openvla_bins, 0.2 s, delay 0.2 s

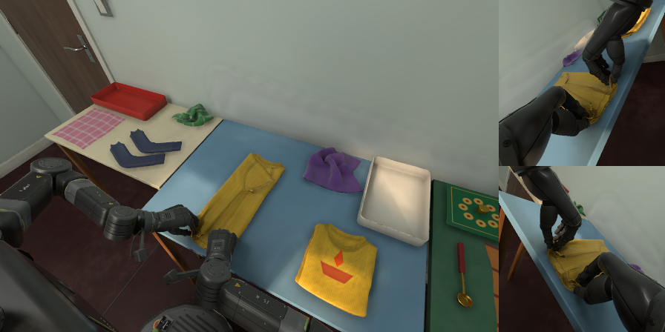R -89 251 731, 5 46 89, -4 -89 46, 1, tips 15 36 125, 21 51 126, 4 52 126, -13 47 122, -28 49 109. L -186 212 773, 28 55 79, -85 53 -7, 0, tips 15 -37 126, 21 -51 126, 4 -52 126, -13 -47 122, -27 -49 109. Base. Camera 725, -5 -67 -74

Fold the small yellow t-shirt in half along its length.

130 125 126 127 128 128 0 128 128 128 128 128 128 128 128 128 128 128 128 128 128 128 128 125 127 128 127 129 0 128 128 128 128 128 128 128 128 128 128 128 128 128 128 128 128 128 128
